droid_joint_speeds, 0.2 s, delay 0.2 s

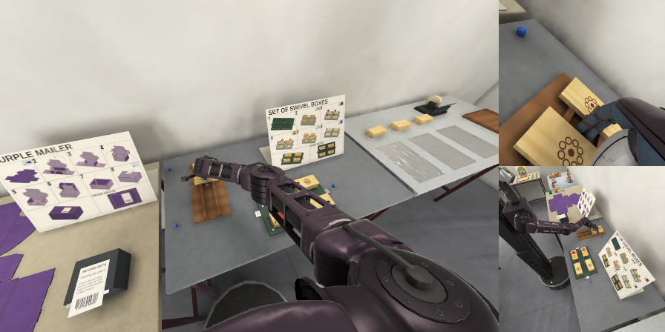R joints 61 4 -84 46 31 -51 64, 635 8 24, 0 0 -100, 100 -4 0, 64, tips 13 1 105, 20 78 106, 6 78 106, -9 34 55, -18 33 50. Torso joints 708. Base. Camera 125 -27 646, 62 -22 -76, -33 -94 0

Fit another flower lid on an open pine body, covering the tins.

[0.00, 0.00, 0.00, 0.00, 0.00, 0.00, 0.00, 0.44, 0.000, 0.013, -0.004, 0.000, -0.029, 0.000, 0.000, -0.032, 0.000, 0.005, 0.000, 0.000, -0.001, -0.005, -0.001, 0.000, 0.000, 0.000, 0.00]
